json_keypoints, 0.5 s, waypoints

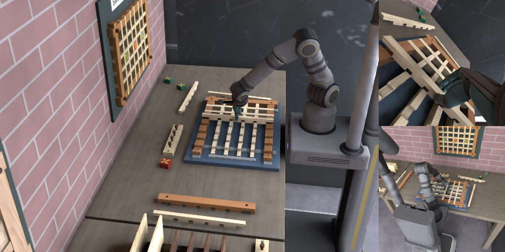R 399 -25 42, -1 0 -100, 2 -100 0, 8, tips 13 29 104, 17 50 105, 4 50 105. Base. Camera 275 1659 1072, 17 -83 -54, -98 -18 -2
{"arm": {"points": [400.1, -25.6, 161.6, 398.6, -11.3, 41.7, 399.0, -39.6, 41.6], "thumb": [13.3, 29.2, 103.6], "index": [17.0, 50.0, 105.0], "middle": [4.0, 50.4, 105.0]}, "base": [0.0, 0.0, 0.000]}

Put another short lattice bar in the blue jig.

{"arm": {"points": [399.4, -26.1, 144.7, 397.9, -15.8, 24.7, 398.2, -35.8, 24.6], "thumb": [17.8, 59.4, 87.9], "index": [16.6, 29.4, 95.1], "middle": [4.3, 39.8, 100.1]}}
